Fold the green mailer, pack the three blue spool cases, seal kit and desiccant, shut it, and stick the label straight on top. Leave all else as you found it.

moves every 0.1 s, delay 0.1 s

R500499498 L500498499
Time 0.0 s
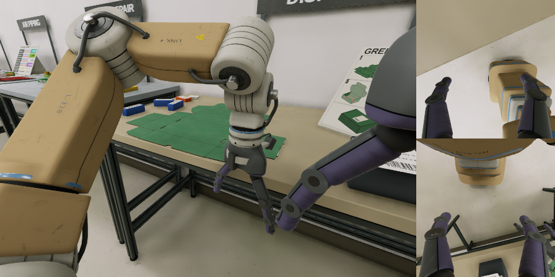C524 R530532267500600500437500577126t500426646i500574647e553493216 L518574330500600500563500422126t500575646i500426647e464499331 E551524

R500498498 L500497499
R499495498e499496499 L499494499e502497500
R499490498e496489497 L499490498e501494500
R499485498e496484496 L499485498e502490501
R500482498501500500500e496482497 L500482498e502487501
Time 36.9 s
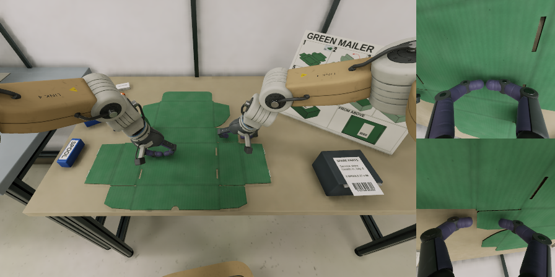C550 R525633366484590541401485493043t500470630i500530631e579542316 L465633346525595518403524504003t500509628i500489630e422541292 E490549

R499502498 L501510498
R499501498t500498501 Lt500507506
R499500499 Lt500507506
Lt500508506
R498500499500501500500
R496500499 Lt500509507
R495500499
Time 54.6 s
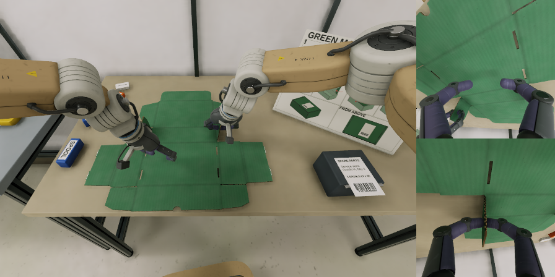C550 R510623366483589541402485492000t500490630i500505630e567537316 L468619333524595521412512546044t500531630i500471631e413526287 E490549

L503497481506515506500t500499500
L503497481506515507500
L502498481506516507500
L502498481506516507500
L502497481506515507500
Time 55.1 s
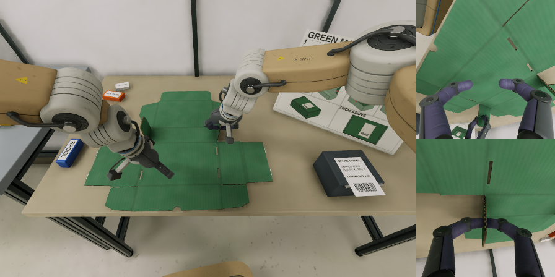C550 R510623366483589541402485492000t500490630i500505630e567537316 L469619324520594526429495570043t500530630i500470631e414521287 E490549

L502498481507516507500
L502498481507516506500
R500497499 L502498481506516506500
R498489500500500498500 L502498481506516507500
R496481500500500496500 L502497481507515507500
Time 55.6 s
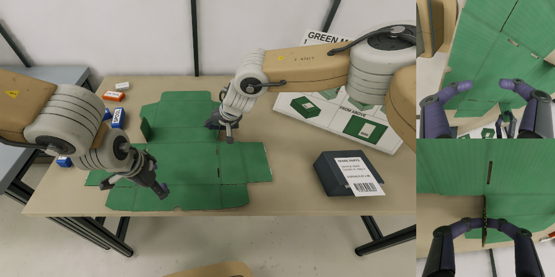C550 R510621366483590541401486492000t500490630i500505630e566536315 L470618315517593533454478586043t500530630i500470631e416517286 E490549

R495477500500500495500 L502497481507515507500
R495475501500500495500 L503498480506516507500e513492500
R496476501500500495500 L502498481506516507500
R496478501500500495500 L502498481507516507500
R497486500 L502500483506514506500
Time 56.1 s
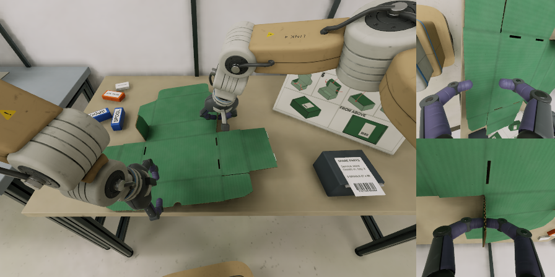C550 R508610368491591541401494492000t500490630i500505630e558528314 L471617305516591539484463591043t500530630i500470631e423513286 E490549

L502504485505512505500
R500498499 L502512489504509504500
L501519493502505503500
L500525496501502501500
L500526499e492536508
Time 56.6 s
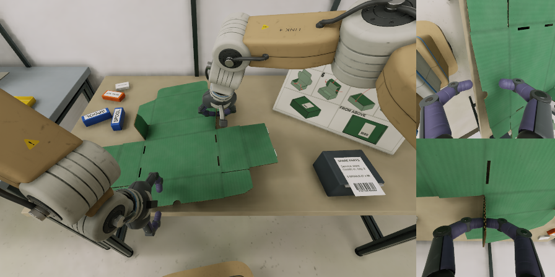C550 R507609368492591541400495492000t500490630i500505630e557528314 L471625301516589542499457590043t500530630i500470631e428521289 E490549

L500516508e484527504
L500505518
L500499522
R501500498 L500498522
R504510497500500503500 L500498513
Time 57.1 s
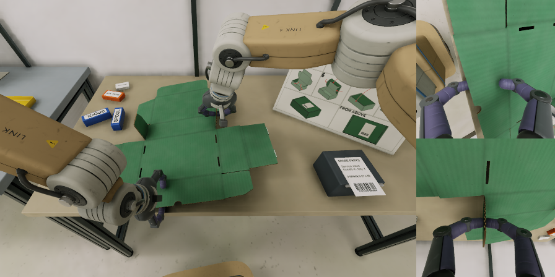C550 R508609368492591541400495492000t500490630i500505630e558528314 L471630310516589542499457590043t500530630i500470631e422528290 E490549

R507520496500500506500 L500499504
R508525495500500507500
R507524495500500507500t500507496i500490493e520516503
R504515496t500502499i500496498
Rt500499500i500501500
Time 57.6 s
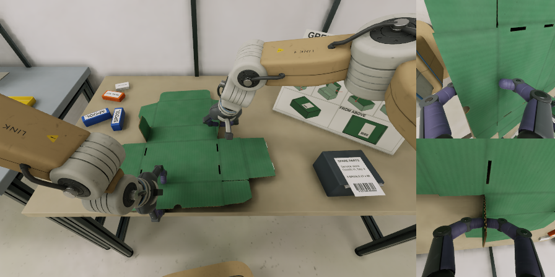C550 R510621366483590541401485492000t500490630i500505630e567535315 L471630311516589543499457590044t500530630i500470631e421529290 E490549

Rt500497500i500503500
Rt500495500i500505500
R501498499t500492500i500511500 L500498499
Rt500494500i500509500
Rt500499500
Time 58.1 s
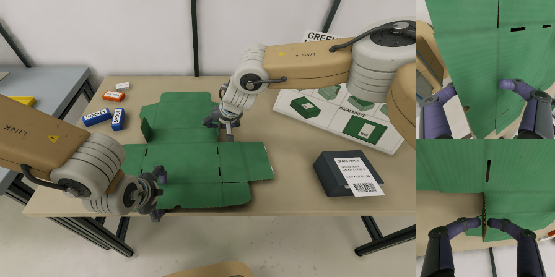C550 R511621366483590541401485492016t500482630i500514630e567535316 L471630311516589543499457590044t500530630i500470631e421528290 E490549

Rt500502500i500502500 Li500501500
hold
R500499497499500501500
R499500486494499502500
R496502475488499502500t500505500i500495500
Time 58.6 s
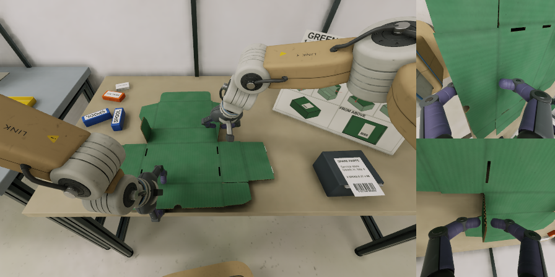C550 R510621364482591537402483492016t500484630i500516630e568536316 L471630311516589543499457590044t500530630i500470631e421528290 E490549

R489503471484499503500
R481503473484499503500t500504500
R471504477486499503500t500501499i500497499
R465506481487499503500t500504497i500492496
R466509485489499502500t500500499i500498499
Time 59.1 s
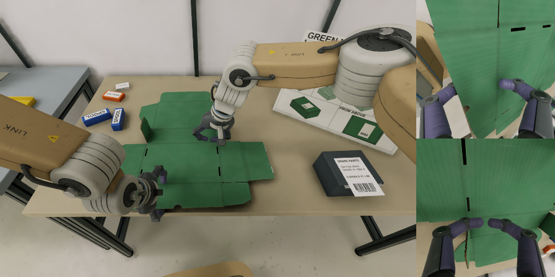C550 R498624351476596512403476496004t500489629i500509629e558539315 L471630311516589543499457590043t500530630i500470631e421528290 E490549

R474512489493500502500t500503499i500495498
R483516493496500502500t500499502i500503503
R491518496
R497512498i500504502
hold
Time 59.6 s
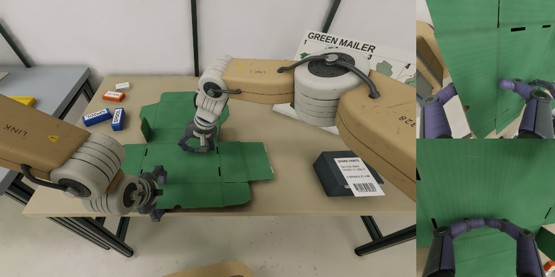C550 R490632348474597504403474497003t500490630i500510631e548545312 L471630311516589543499457590044t500530630i500470631e421529290 E490549

R501501499500500500500t500499501
hold
Rt500498501 Li500501499
hold
R501503498
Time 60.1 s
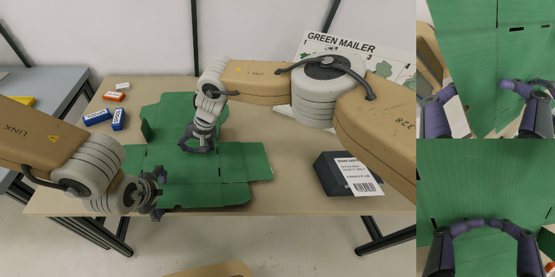C550 R490632348475597504403475497005t500489629i500511631e547545312 L471630311516589543499457590044t500530630i500470631e421529290 E490549

R501506498
R501508498
R501508498t500497502
R501509498t500497503 Li500502498
Rt500496504
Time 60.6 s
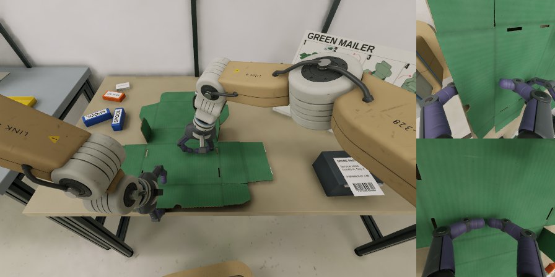C550 R490633349476597505403476497004t500491628i500511631e546546312 L471630312516589543499457590045t500530630i500469632e421529290 E490549

Li500503498
R500509499t500495505
Li500503497
Rt500494505
Rt500494506 L501496500499500500500i500504497
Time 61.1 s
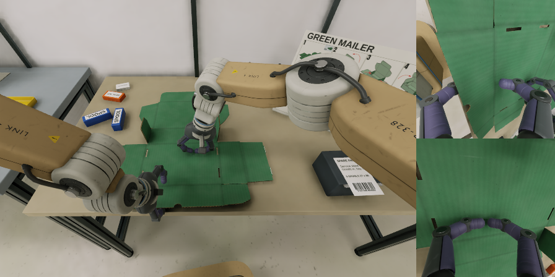C550 R490633349476597505403476497004t500490628i500511631e545546311 L471630312516589543499457590044t500530630i500469631e421529291 E490549

R501510498 L504489505494500498500
Rt500494506 L507481510489500496500
Rt500493506 L506477517486500495500
L504479523485500496500i500507497
L503482528486500495500i500509497
